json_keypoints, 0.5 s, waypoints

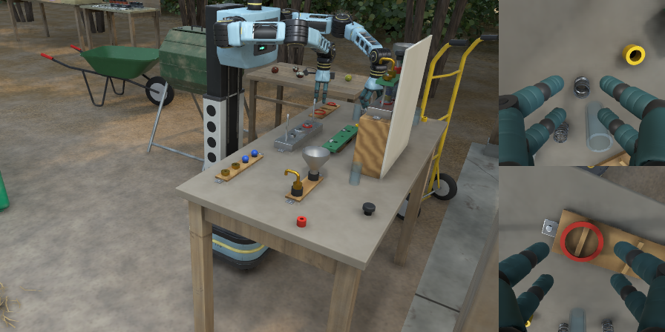R 342 145 928, 0 0 -100, -35 94 0, 60, tips 19 -38 131, 19 38 131, -19 38 131, -19 -38 131. L 577 169 926, 0 0 -100, -64 -76 0, 33, tips 19 24 131, 19 -25 131, -19 -24 131, -19 25 131. Base. Camera 1026 -1556 1481, -47 75 -46, 84 54 3
{"right": {"points": [341.7, 145.4, 1048.5, 355.8, 107.9, 928.5, 328.2, 182.9, 928.4], "thumb": [18.6, -38.1, 130.8], "index": [18.6, 38.0, 131.1], "middle": [-18.6, 38.0, 131.1], "ring": [-18.6, -38.0, 131.1]}, "left": {"points": [577.5, 169.1, 1046.3, 560.4, 148.5, 926.4, 594.4, 188.8, 926.2], "thumb": [18.7, 24.3, 131.1], "index": [18.6, -24.6, 131.1], "middle": [-18.6, -24.2, 130.9], "ring": [-18.6, 24.6, 131.0]}, "base": [0.0, 0.0, 0.000]}

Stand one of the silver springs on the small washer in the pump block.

{"right": {"points": [342.1, 144.7, 994.6, 354.1, 112.9, 874.6, 330.7, 176.5, 874.6], "thumb": [18.6, -31.0, 130.8], "index": [18.6, 31.4, 131.1], "middle": [-18.6, 31.4, 131.1], "ring": [-18.6, -31.4, 131.1]}, "left": {"points": [577.9, 168.5, 992.3, 560.8, 147.9, 872.4, 594.9, 188.3, 872.2], "thumb": [18.7, 24.4, 131.1], "index": [18.6, -24.1, 131.1], "middle": [-18.6, -24.3, 130.9], "ring": [-18.6, 24.1, 130.9]}, "base": [-0.1, -0.1, 0.000]}
